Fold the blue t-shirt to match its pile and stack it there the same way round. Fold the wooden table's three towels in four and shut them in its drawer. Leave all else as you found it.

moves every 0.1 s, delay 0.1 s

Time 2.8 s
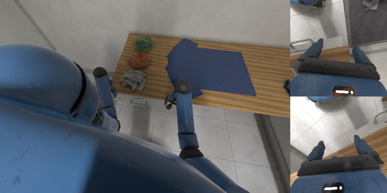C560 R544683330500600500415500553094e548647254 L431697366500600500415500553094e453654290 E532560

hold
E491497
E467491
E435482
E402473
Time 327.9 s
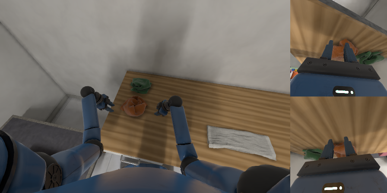C554 R518695353464590523460507409035e549656260 L438694360542591505498495600036e435652278 E503554

R482512522498502507500 L504514519498500498500
R488508517499501505500 L503510513499500498500
R494504509500500503500 L501505507
R498501502500500501500
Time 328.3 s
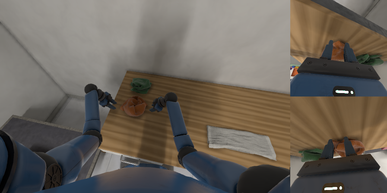C554 R510700362456587521458501409035e548653270 L440700367545589502499499600036e433648288 E503554

hold
hold
hold
R501500500 L500500500
R501500501500499499500
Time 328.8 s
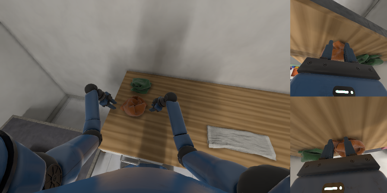C554 R510700363456587521458501409035e547653271 L440700368545589502499498600036e433647289 E503554

R501499504500496498500
R500498507501493497500
R500498509501491496500
R499498510501488495500
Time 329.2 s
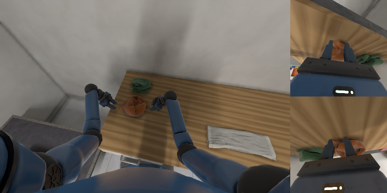C554 R511700364457588519463502407035e547652274 L440700368545589502499498600036e433647289 E503554

R499498511502487495500
R499498511502486494500
R499498510501486494500
R498498509502486495500
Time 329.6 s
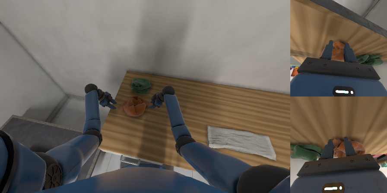C554 R510699369461591513482507402035e545648282 L440700368545589502499498600036e433647289 E503554

R497499508502487495500
R496499508502487494500
R496499507502486494500
R496500506502486495500
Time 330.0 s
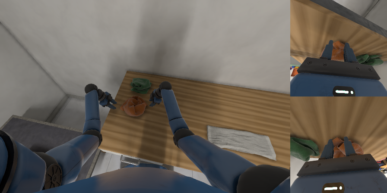C554 R509699373467594508504510401035e543644290 L440700368545589502499498600036e433647289 E503554

R495500505502487495500
R495500504502487495500
R495499503502486495500
R494502501503485495500
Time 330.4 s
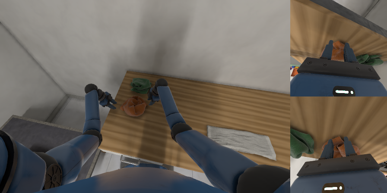C554 R507699375473596504525511404035e540640295 L440700368545589502499498600036e433647289 E503554

R493506501503484494500
R493512500502485494500
R492515501502487495500
R493516500501491497500
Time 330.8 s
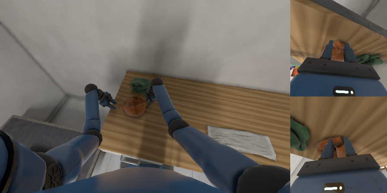C554 R504702376480598502548511413035e536637298 L440700368545589502499498600036e433647289 E503554

R495514500
R497513500
R499510500
R499506500501500500500
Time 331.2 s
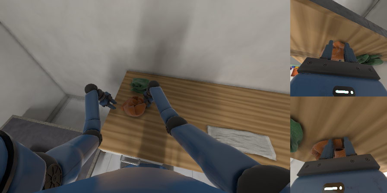C554 R502709376483599501555511417035e534634300 L440700368545589502499498600036e433647289 E503554

hold
hold
hold
R500500501500500500495
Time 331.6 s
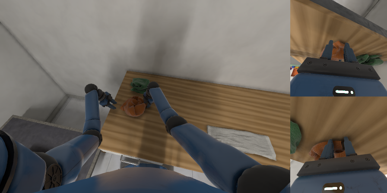C554 R501710376483599502555511417035e534634300 L440700368545589502499498600036e433647289 E503554

R499500502500500500488
R499500502
R498500502500500500482
R498500502
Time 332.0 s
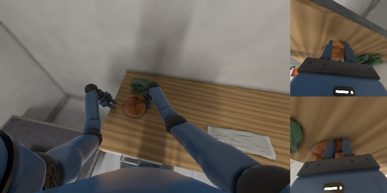C554 R501710377483599502555511417019e534633301 L440700368545589502499498600036e433647289 E503554

R499499502500500500494
R499499502
R499500502500500500496
R498500502
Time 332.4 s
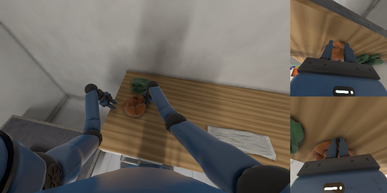C554 R500710378483599502555511417007e533631303 L440700368545589502499498600036e433647289 E503554

R498500502500500500495
R499500502
R499500502
hold
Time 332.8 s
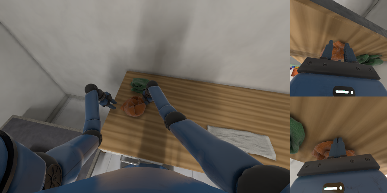C554 R500710379483599502555511417003e532630304 L440700368545589502499498600036e433647289 E503554

hold
hold
R503494500 L498495498500499501500
R506488500500501500500 L497491496500498502500
R510482499500502500500 L496487493499497503500
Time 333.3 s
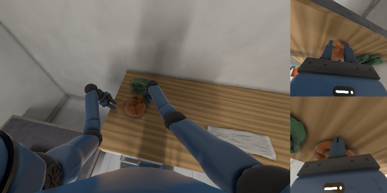C554 R500709379483599502555511417003e533630304 L440699367545590502498498600036e433648288 E503554

R514479497499503500500 L496485490499497503500
R518478495500504500500 L498485488499496504500
R521479494500506499500 L500487487499495504500
R523480492501508499500 L503489485499494503500
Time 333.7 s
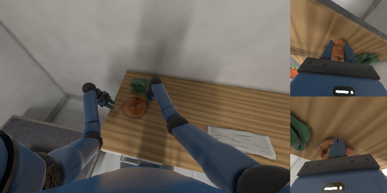C554 R506700378483599503552511415003e536635299 L438693364540592504493499600036e435650285 E503554

R525481490503510498500 L505490484499494503500
R526483489504512498500 L507492484500494503500
R526484489504512499500 L509493483500494503500
R527485488503512500500 L509494483500494503500
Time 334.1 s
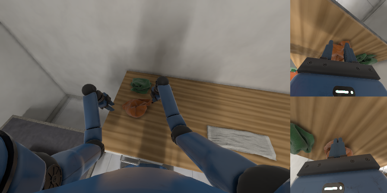C554 R517692374486599509539514409003e541643291 L440689357535594507484499599036e437653277 E503554

R527486488502512500500 L509495484500494503500
R526487488502511500500 L509496484500494503500
R525488487502511501500 L510496483500495502500
R526488486502512501500 L510496483501495502500
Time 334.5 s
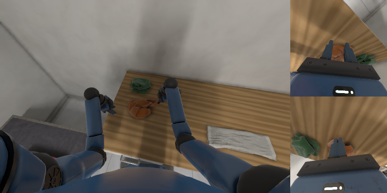C554 R528686369488598516522518404003e546648283 L444686350529595510475498597036e440655269 E503554

R526489486502512501500 L511497483501495502500
R524490486501511501500 L511498483501496502500
R522492486501510502500 L511498485501496502500
R518494489501508502500 L509499489501497501500
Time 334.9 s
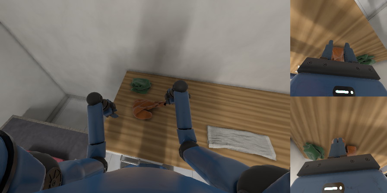C554 R539681362489597521505521402003e550651276 L448685342525596514468495595036e443657260 E503554

R513496492500506501500 L507500492500498500500
R507498496 L503500495
L501500499500499500500
hold
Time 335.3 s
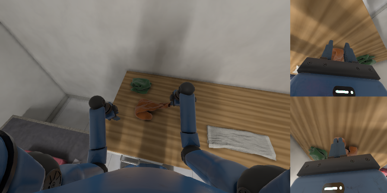C554 R545679359489597522496522403003e552653272 L451685338524596515465494593036e443658255 E503554

hold
R500499500
hold
R500496500e500496500 L500496500e500496500
R500490500e500490499 L499489500e500490500
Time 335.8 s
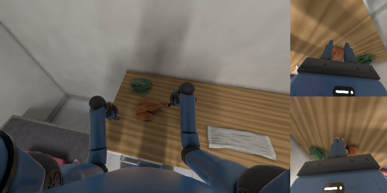C554 R545679359490597522496522402003e552653272 L451685338524596515464494593036e443658255 E503554

R500483500e500483499 L499483500e500483500
R500477500e500480500 L500478499e500480501
R500474499e500479502 L500474499e500479502
R500475499e500479501 L500475500e500480502
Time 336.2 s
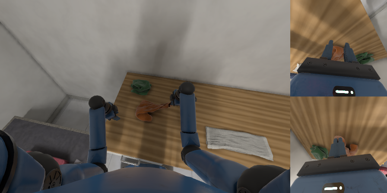C554 R545678359490597522496522403003e552653272 L451684338524596515464494593036e443658255 E503554

R500478500e500480500 L500479500e500480501
R500480500e500480500 L500481500e500480500
R500481500e500480499 L500481500e500480500
R500481500e500480499 L500481499e500480500
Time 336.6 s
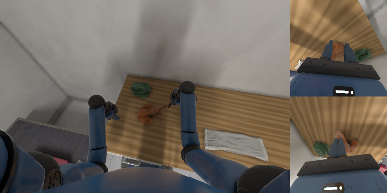C554 R545677359490597522496522403003e552652273 L451683338524596515464494593036e443658256 E503554

R500480500e500480499 L500480499e500480500
R500479499e500480499 L500479500e500480500
R500479499e500480499 L500479500e500480501
R500482500e500480499 L500481500e500480500
